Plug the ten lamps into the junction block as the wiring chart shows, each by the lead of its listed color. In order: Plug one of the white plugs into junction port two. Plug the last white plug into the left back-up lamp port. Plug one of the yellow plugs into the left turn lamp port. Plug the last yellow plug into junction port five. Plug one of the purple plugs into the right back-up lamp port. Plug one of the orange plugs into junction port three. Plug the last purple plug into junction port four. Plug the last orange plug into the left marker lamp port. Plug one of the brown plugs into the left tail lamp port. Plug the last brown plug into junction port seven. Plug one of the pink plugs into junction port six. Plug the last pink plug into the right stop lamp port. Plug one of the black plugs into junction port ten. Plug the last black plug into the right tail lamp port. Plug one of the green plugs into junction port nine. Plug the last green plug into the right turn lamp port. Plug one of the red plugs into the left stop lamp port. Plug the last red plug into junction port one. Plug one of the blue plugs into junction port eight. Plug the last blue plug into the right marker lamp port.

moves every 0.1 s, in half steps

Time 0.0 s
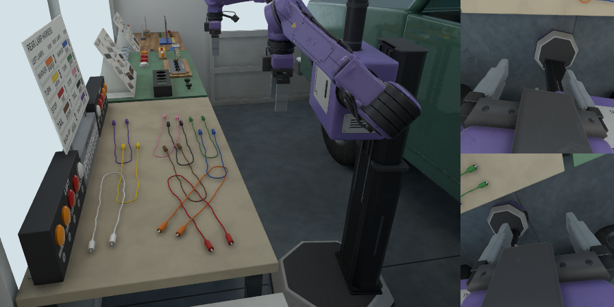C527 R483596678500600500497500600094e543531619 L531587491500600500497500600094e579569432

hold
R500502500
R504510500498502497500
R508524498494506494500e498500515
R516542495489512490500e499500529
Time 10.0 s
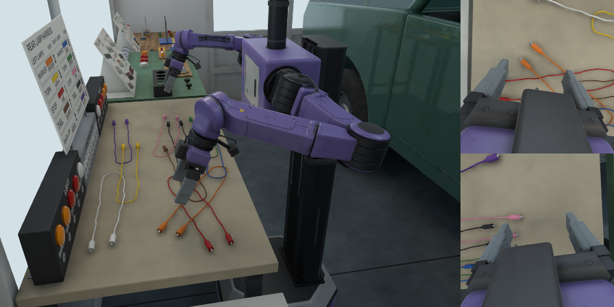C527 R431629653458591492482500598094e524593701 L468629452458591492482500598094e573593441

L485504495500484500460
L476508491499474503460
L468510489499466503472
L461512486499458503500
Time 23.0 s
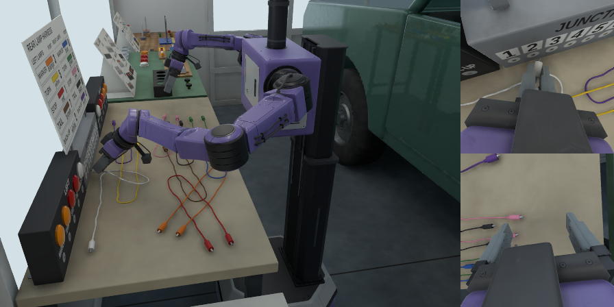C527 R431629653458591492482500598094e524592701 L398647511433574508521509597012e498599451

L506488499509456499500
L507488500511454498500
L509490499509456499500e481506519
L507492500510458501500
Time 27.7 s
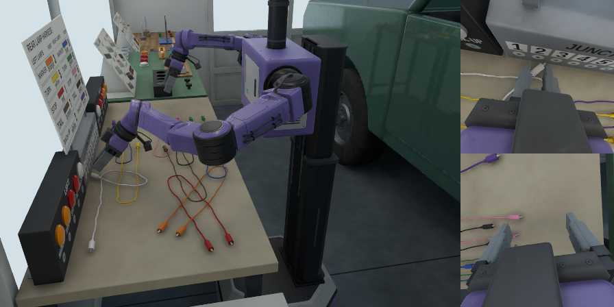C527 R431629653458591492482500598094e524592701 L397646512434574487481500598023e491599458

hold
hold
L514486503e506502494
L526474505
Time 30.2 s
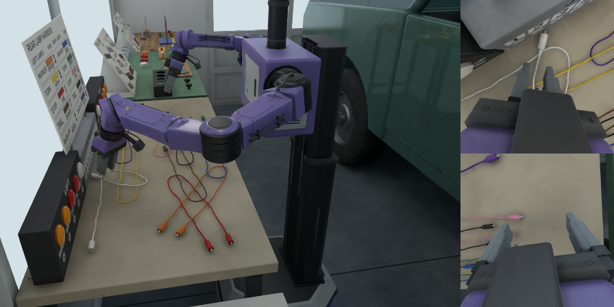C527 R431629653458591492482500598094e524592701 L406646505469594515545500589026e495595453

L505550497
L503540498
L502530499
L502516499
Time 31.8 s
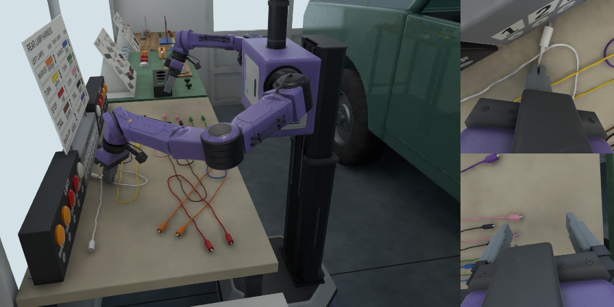C527 R431629653458591492482500598094e524592701 L407654505469594515544500590002e496599453

L515472493
L531464486
L547468477
L557482470e550496463
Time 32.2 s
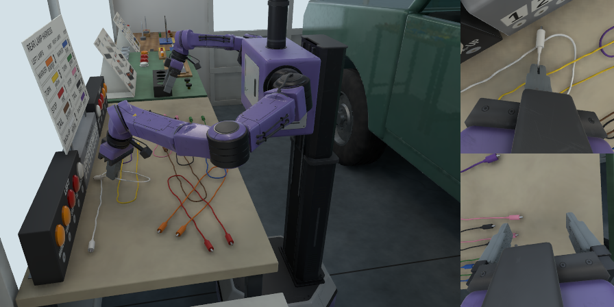C527 R431629653458591492482500598094e524592701 L412649502469594515544500590002e499596450

L552500473
L536516483
L520522490499502498524
hold
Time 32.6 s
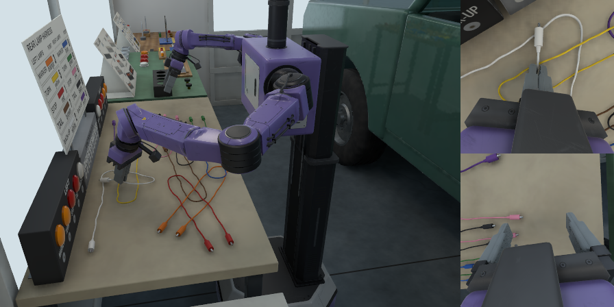C527 R431629653458591492482500598094e524592701 L418651499469594515545500589020e505597446

hold
L500502500500500500500
L500496500
L500488500
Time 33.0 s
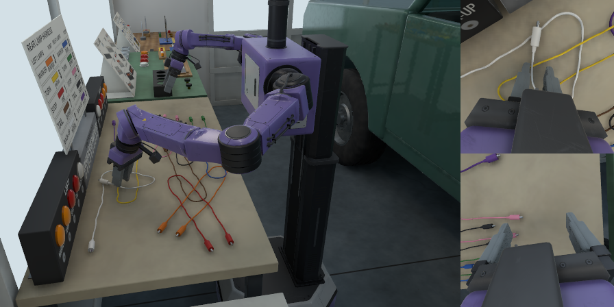C527 R431629653458591492482500598094e524592701 L418651499469594515545500589026e506597446

L500476500
L500466500
L500458500
L500456500
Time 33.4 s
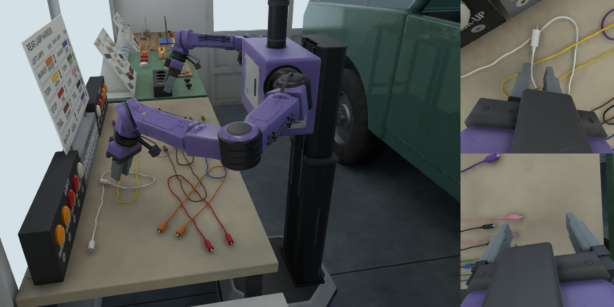C527 R431629653458591492482500598094e524592701 L418645499469594515545500589026e505595446

L500460500
L500468500
L500480500
hold
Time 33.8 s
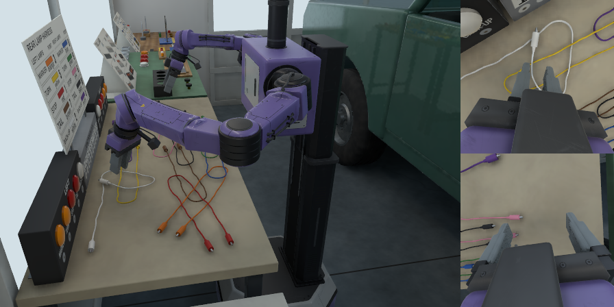C527 R431629653458591492482500598094e524592701 L418640499469594515545500589026e505592445

L500496500
hold
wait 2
L492502502502500503504
L481504507504498507500e496516505
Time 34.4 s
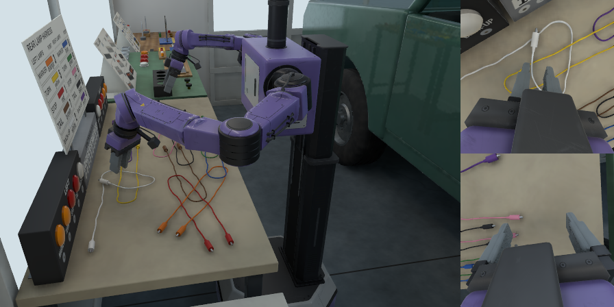C527 R431629653458591492482500598094e524592701 L417640499469594515545500589030e505592445

L467508511507498512500
L454512513507498515500
L449514512508498516500
L448514510509498518500
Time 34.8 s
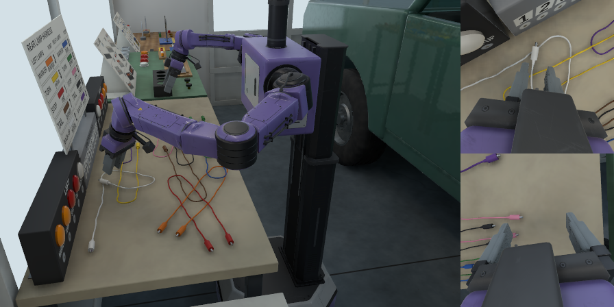C527 R431629653458591492482500598094e524592701 L411642501462591518544500590030e503595447

L457512507508498516500
L468508505506498513500
L482504501
hold
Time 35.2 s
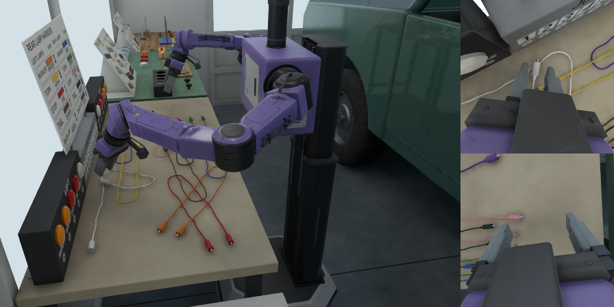C527 R431629653458591492482500598094e524592701 L405643502455587521543500590030e502597448

hold
hold
L504508502504502507494
L505516504507502512500
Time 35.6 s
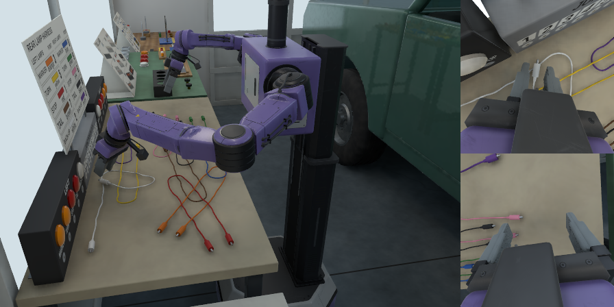C527 R431629653458591492482500598094e524592701 L405644502453586522543500590024e502597448

L506520506508504516500
L506518506507502515500
L504522502503502510500
L503526501e510518497
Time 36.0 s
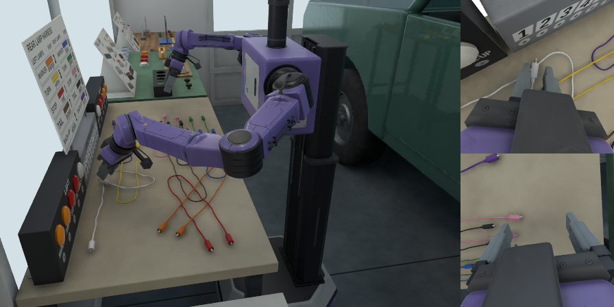C527 R431629653458591492482500598094e524592701 L405648503447581526544501590024e506600446

L500528500
L500528500
L500522500
L500518500
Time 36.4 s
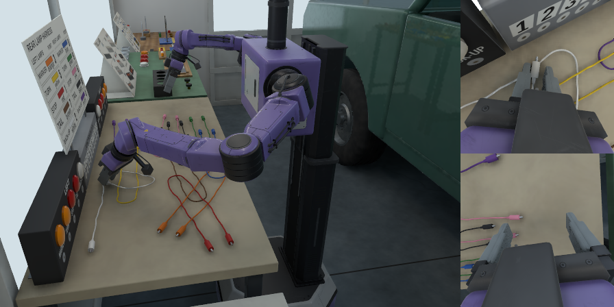C527 R431629653458591492482500598094e524593701 L405652503447581526544501590024e507602446

hold
hold
hold
L500500500500500500476
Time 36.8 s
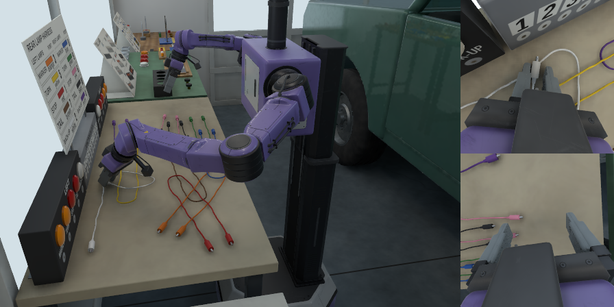C527 R431629653458591492482500598094e524593701 L405653503447581526544500590023e507603446

hold
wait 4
L500498500
L499486503
L499474505500498500500
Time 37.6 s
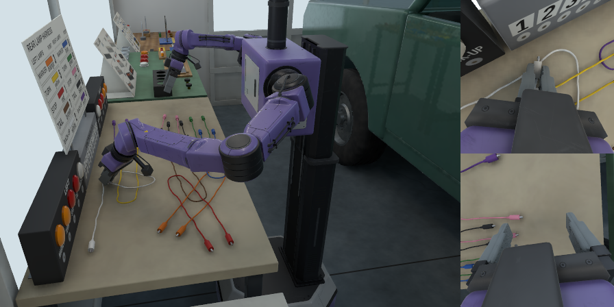C527 R431629653458591492482500598094e524593701 L405652503447581526544501590013e506602446

L498470508499488498500
L496474509500476496500
L493480511499464494500
L491484512499458494500e468498521
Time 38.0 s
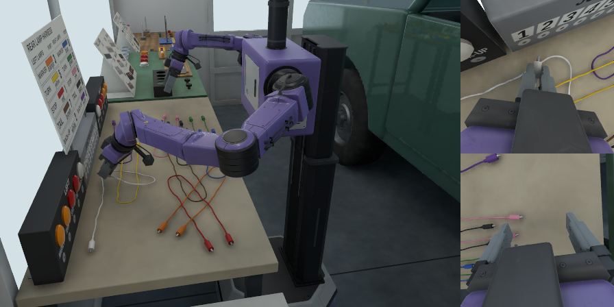C527 R431629653458591492482500598094e524593701 L404648505446582518531500595013e504600447

L493488511498468497500e477500516
L497494507
hold
hold
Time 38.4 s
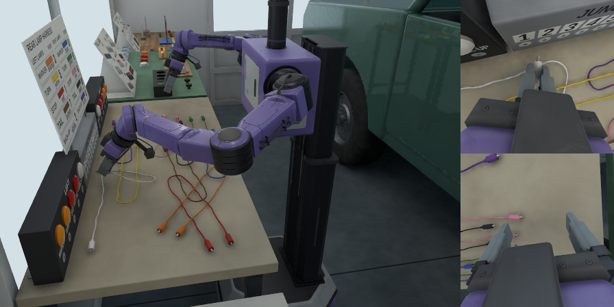C527 R431629653458591492482500598094e524592701 L404647506445583511521500598013e501600449

hold
hold
L497498507501484497500
L492496514500468496500
L489494521500456493500
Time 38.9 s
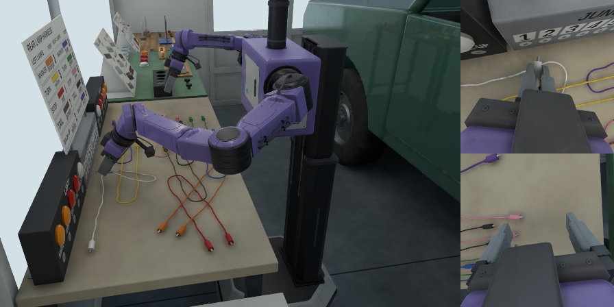C527 R431629653458591492482500598094e524592701 L403647507446584508514500599013e499600451

L487494522499452491500
L488498519500456493500e453494542
L489500516499462494500e462496537
L485506514500474496500e470502532
